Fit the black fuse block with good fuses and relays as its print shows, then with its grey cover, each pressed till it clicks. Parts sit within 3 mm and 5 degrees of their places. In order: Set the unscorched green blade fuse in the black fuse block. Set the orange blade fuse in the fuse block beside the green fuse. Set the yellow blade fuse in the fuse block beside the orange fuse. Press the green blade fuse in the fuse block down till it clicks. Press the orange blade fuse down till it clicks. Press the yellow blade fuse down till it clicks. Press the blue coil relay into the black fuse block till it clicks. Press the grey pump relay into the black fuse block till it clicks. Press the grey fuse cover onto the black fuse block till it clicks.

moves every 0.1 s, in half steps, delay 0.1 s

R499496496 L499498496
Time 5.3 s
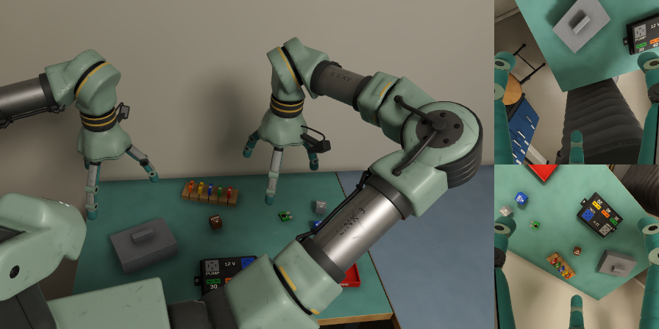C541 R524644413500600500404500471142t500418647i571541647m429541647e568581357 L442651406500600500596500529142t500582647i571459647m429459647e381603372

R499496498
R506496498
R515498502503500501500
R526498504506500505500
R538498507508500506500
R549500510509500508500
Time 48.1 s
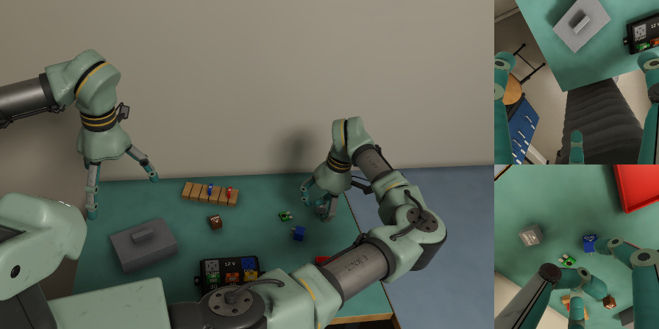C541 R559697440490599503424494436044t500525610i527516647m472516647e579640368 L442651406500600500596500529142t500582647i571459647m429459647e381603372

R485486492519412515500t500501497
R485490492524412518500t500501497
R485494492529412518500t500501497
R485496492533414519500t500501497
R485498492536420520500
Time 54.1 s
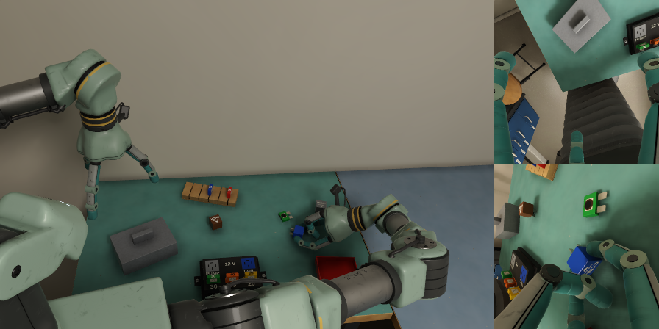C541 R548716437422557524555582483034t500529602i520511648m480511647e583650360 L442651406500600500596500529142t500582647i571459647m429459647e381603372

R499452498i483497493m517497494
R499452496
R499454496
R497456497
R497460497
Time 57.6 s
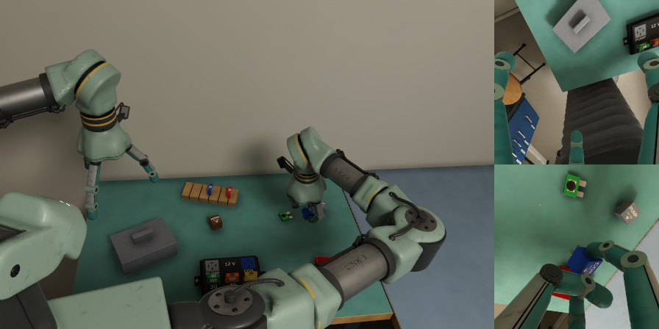C541 R549699436516598514598482510033t500529602i519511647m480511647e579641368 L442651406500600500596500529142t500582647i571459647m429459647e381602372

R497510497500490466500
R497512497501490468500
R497512497499490469500
R497514497497490471500e476502531
R497516497498492473500e475490533
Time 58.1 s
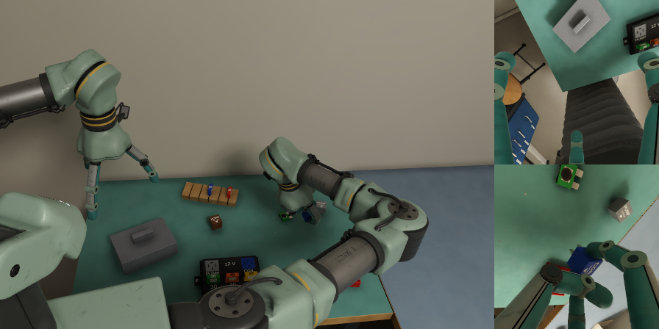C541 R549702436539591516589458518033t500529602i519511647m480511647e575642374 L442651406500600500596500529142t500582647i571459647m429459647e381602372

R497520497499492475500e473486534
R497522497497494478500e473478534
R499526496498494480500e472486532
R499534496499496484500e474490529
R499538496499496490500e476500524
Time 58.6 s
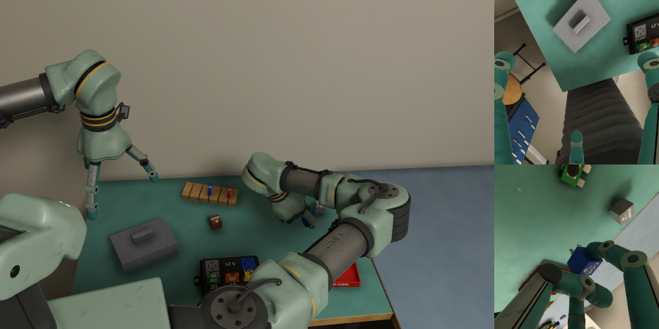C541 R550707436554582517579443524033t500529602i519511647m480511647e569639381 L442651406500600500596500529142t500582647i571459647m429459647e381603372

R499536496e481502519
R499522496499500498500
hold
hold
hold
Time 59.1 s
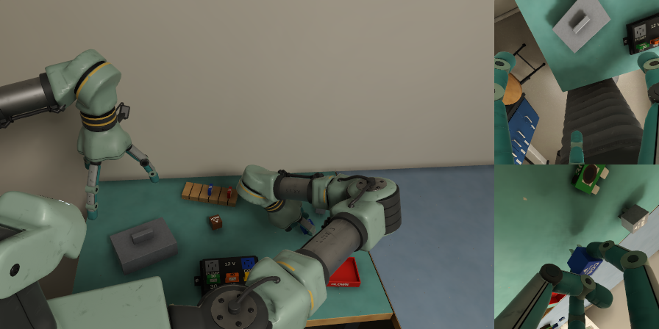C541 R550714436557580517576440525033t500529602i519511647m480511647e566639385 L442651406500600500596500529142t500582647i571459647m429459647e381602372

R497498499501500502500
R497500499501500504500
R497502499503500503500e497498503
R497504499503500503500e499492503
R497508499
R497512499
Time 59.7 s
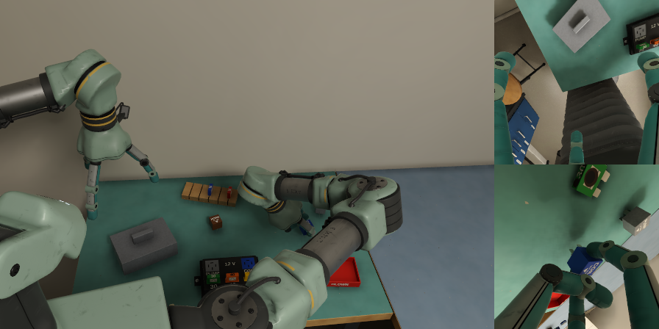C541 R549715436555581518578442524033t500529602i519511647m480511647e566638384 L442651406500600500596500529142t500582647i571459647m429459647e381602372

R497512499
R499512496
R499508496
hold
hold
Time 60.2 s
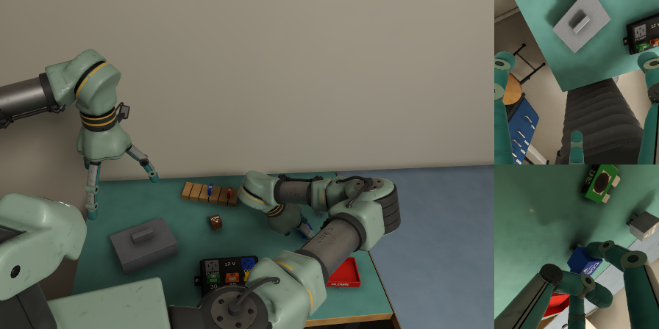C541 R549718436555581518578442524033t500529602i519511647m480511647e566639385 L442651406500600500596500529142t500582647i571459647m429459647e381603372

hold
Ri511506500m489507500
Ri509505498m490506499
hold
Ri512507499m488506499
Ri509505501m493504500
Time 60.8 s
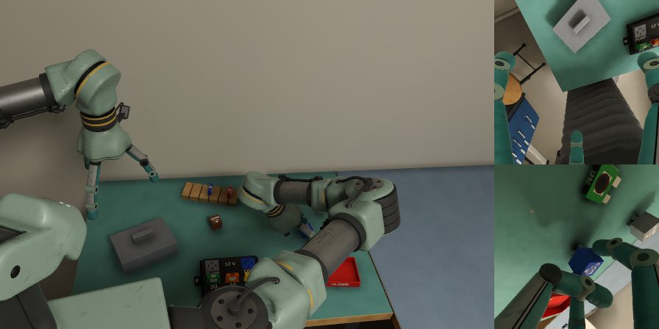C541 R549718436555581518578442524045t500529602i526515645m472517647e566639385 L442651406500600500596500529142t500582647i571459647m429459647e381603372

Ri506503501m496502500
Ri501501501
hold
hold
R497480497
R494464495
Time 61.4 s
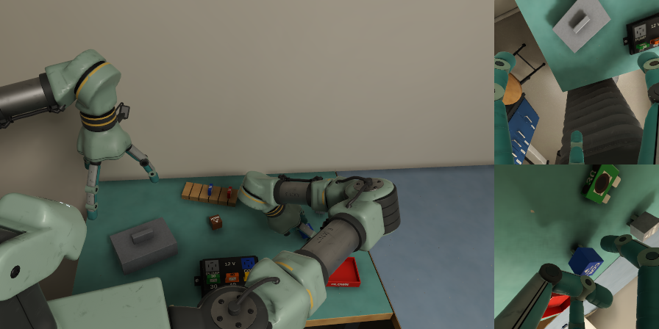C541 R549718436555581518578442524056t500529602i534520647m466520646e566639385 L442651406500600500596500529142t500582647i571459647m429459647e381603372

R492452496
R490450495
R492452494
R492456494
R495470497500500500500
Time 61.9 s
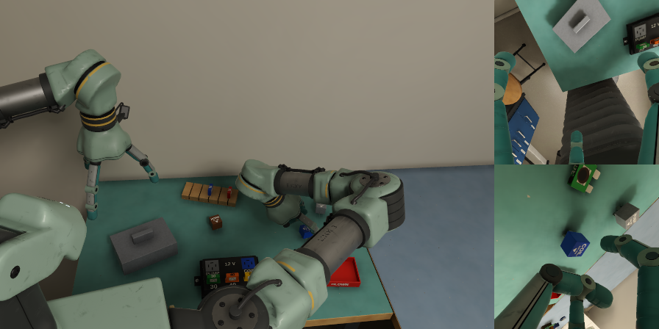C541 R548708436555581518578442524056t500529602i534520647m466520646e567635384 L442651406500600500596500529142t500582647i571459647m429459647e381603372

hold
hold
hold
R499496496
Rt500489517i490494500m510494500
R499494498499500504500t500455540i497498500m503498500
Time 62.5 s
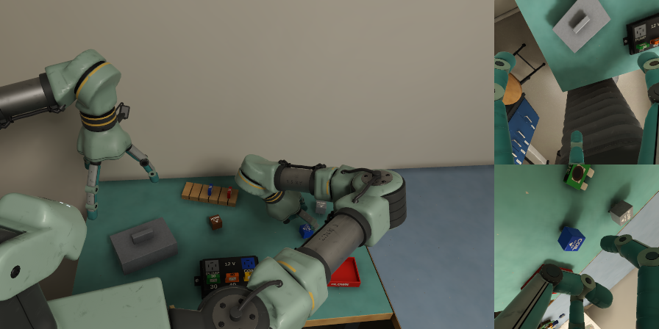C541 R547706436555582518578442524056t500529602i534520647m466520646e567633384 L442651406500600500596500529142t500582647i571459647m429459647e381603372

R501494497497500509500t500436539i506503500m494503500
R504492499495500516500t500448523i510505500
R504490499493500523500t500466507m493504500
R504488499493500525500
R504488499492500528500
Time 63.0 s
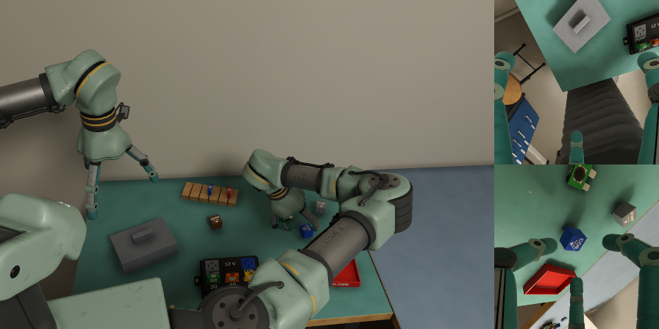C541 R548706436547587516583450526067t500462646i537521647m463521647e570633381 L442651406500600500596500529142t500582647i571459647m429459647e381603372

R504490499492500528500
R504490501492500528500
R504490499491500526500
R504488501491500526500
R506488498490500528500
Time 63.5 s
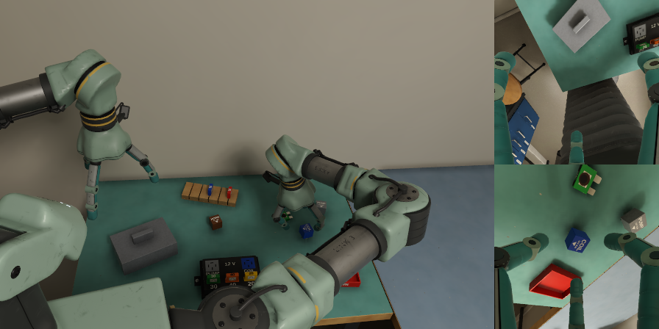C541 R548704436527596509591471529073t500455647i539522647m462522647e575633376 L442651406500600500596500529142t500582647i571459647m429459647e381603372

R504488501492500528500
R504490499491500526500
R504490499493500523500
R504492499493500519500
R502494499496500514500
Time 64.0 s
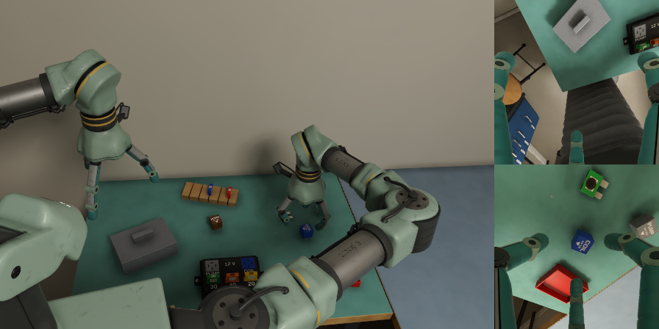C541 R549702436505600501595495530073t500455647i539522647m462522647e577634372 L442651406500600500596500529142t500582647i571459647m429459647e381603372

hold
R499496496
hold
hold
hold
R499498498500514500500t500505500i496498500m504498500
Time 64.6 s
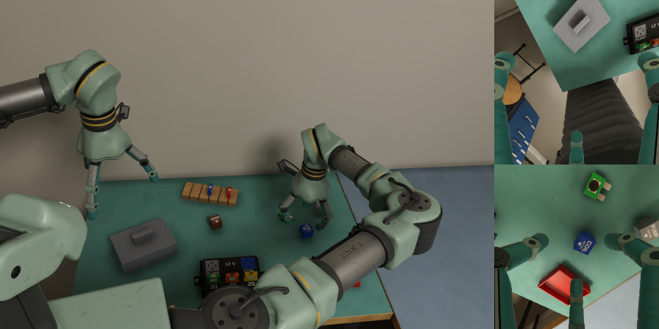C541 R549702436500600500595500530073t500455647i539522647m462522647e577634372 L442651406500600500596500529142t500582647i571459647m429459647e381603372

R501500497500530500500t500512500i489494500m510494500
R502502499500552500500t500513500m510494500
R504504501500566500500t500502500i498499500m502499500
R504506501500578500500t500510497i488493496m512493496
R504508501500582500500t500503500i496498500m503498500
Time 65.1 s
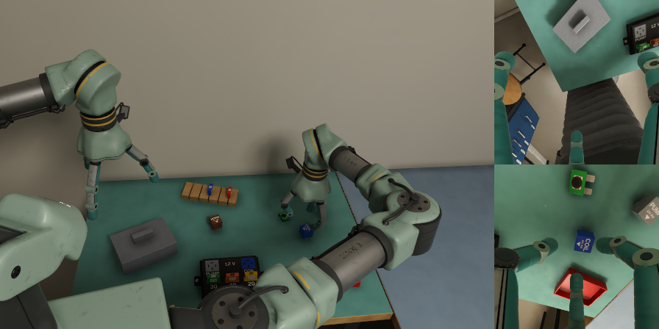C541 R550703437500600500600500496053t500466647i530517647m470517647e577634372 L442651406500600500596500529142t500582647i571459647m429459647e381603372

R503506501502584499500t500510497i489494496m511494496
R504506501502584499500t500520492i478487489m522487489
R504506499500584500500t500498501i503502502m498501502
R506508498500584500500i510506505
R504508499500580500500
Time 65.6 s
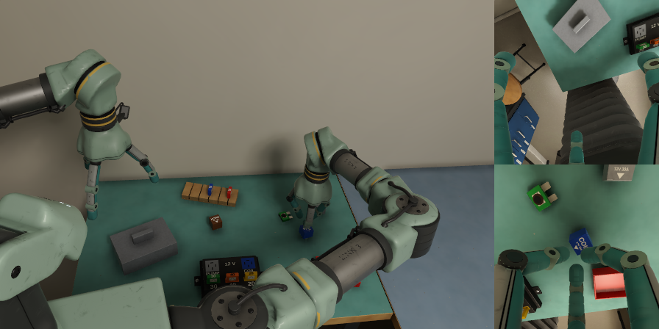C541 R551706437500600500571500430032t500474645i520512645m480511645e577637372 L442651406500600500596500529142t500582647i571459647m429459647e381603372

R504508501500574500500
R502504499500560500500i502501500
R500502500500544500500m499501500
R499500498501524497500
R499498498
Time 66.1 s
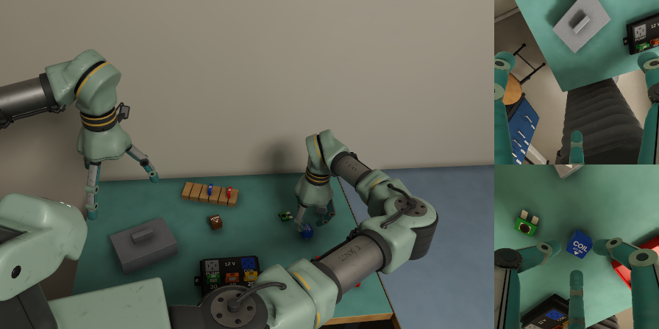C541 R552708438499600500536500407044t500470647i526515647m474515647e577638372 L442651406500600500596500529142t500582647i571459647m429459647e381603372

R499496496500502500500
hold
hold
R501512497
R501526497500498500500
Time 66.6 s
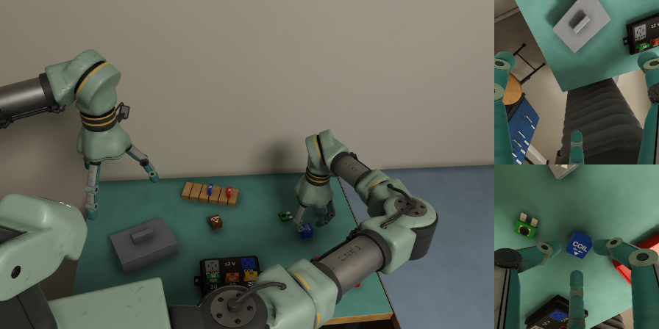C541 R552708438500600500534500406044t500470647i526515647m474515647e577638372 L442651406500600500596500529142t500582647i571459647m429459647e381603372

R501536496
R499534496
R499522496
hold
hold
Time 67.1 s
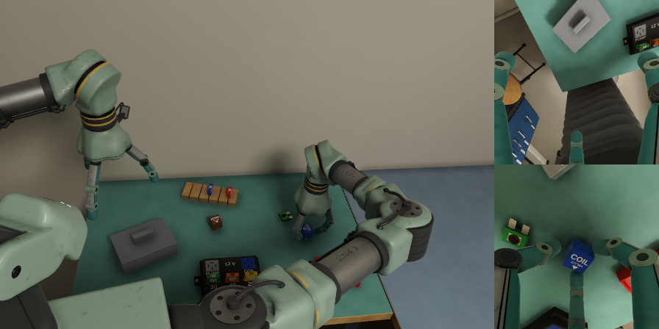C541 R553715438499600499534500406044t500470647i526515647m474515647e576640373 L442651406500600500596500529142t500582647i571459647m429459647e381603372

hold
Rt500505500i496498500m505497500
hold
Rt500505500i496498500m505497500
Rt500505500i496497500m505497500
Rt500505500i496497500m505497500
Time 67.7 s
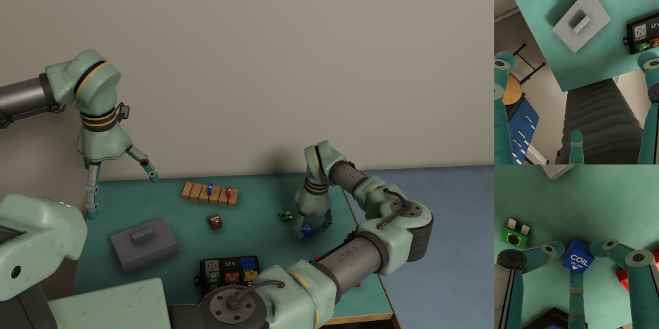C541 R553715438500600500534500406034t500476647i522513647m479512647e576640373 L442651406500600500596500529142t500582647i571459647m429459647e381603372

Rt500505500i499500500m501500500
Rt500505500i500501500
Rt500503499i494497498m507497497
Rt500509496i484491493m517490492
Rt500516492i476486487m525485486
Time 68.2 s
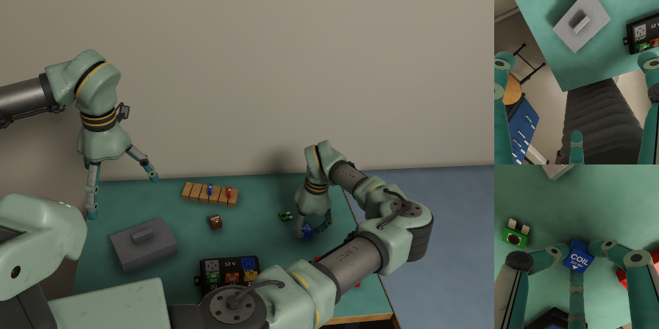C541 R553715438500600500534500406028t500481647i521512647m481511647e576640373 L442651406500600500596500529142t500582647i571459647m429459647e381603372

R499486498t500518490i474486485m526486484
R497468499m525487485e497488505
R494442495502498499500i474488485e502478499
R491420490502492499500t500516491
R474416479500476500500
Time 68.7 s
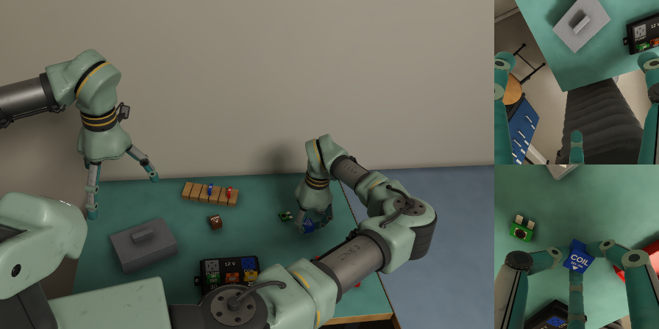C541 R552709438500600500535500406024t500483646i520510646m482509646e577638372 L442651406500600500596500529142t500582647i571459647m429459647e381602372

R448434462500452500500
R427460447500432500500
R416480438500420500500
R413492437498418501500
R413498435498416501500
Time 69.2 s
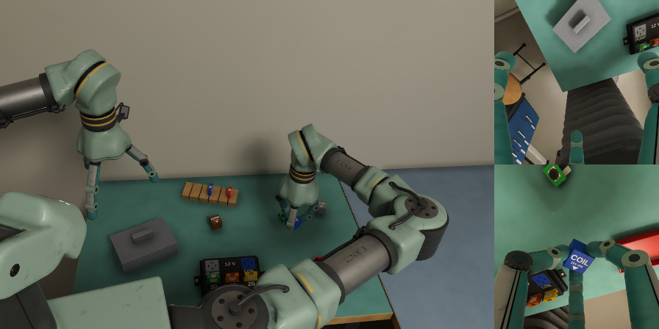C541 R539698428500600500573500431024t500483645i520510646m482509646e579634369 L442651406500600500596500529142t500582647i571459647m429459647e381602372

R413502435500418500500
R413508435500418500500t500516492m526488485
R416514438500420500500
R421522441498424501500e479502532
R439530454498442501500
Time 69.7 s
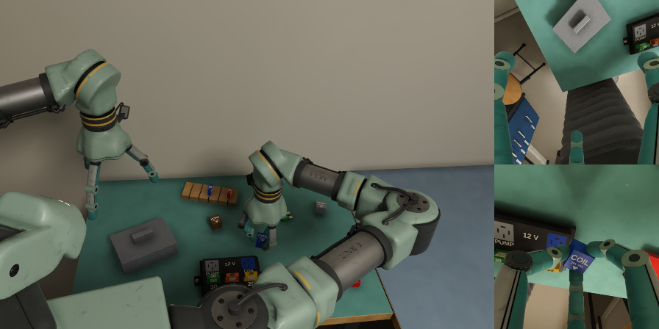C541 R519700414500600500600500490024t500483645i520510646m482510646e577635372 L442651406500600500596500529142t500582647i571459647m429459647e381602372

R464536472498466501500
R486530488501486502500
R496516495
hold
hold
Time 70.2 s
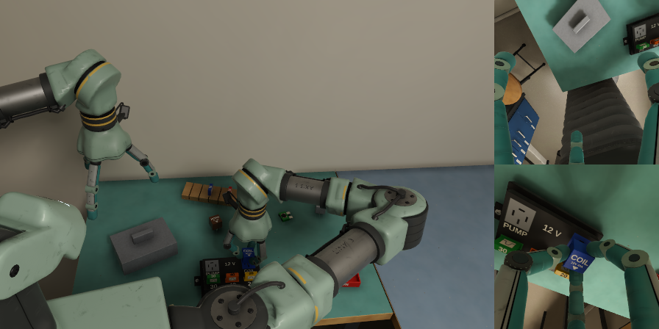C541 R513707409500600500599500512024t500483645i520510646m482510646e574636376 L442651406500600500596500529142t500582647i571459647m429459647e381603372

Ri473489485m526488485
hold
R499498498499500498500
R501500497502502493500
R501502496501502491500
R499502496
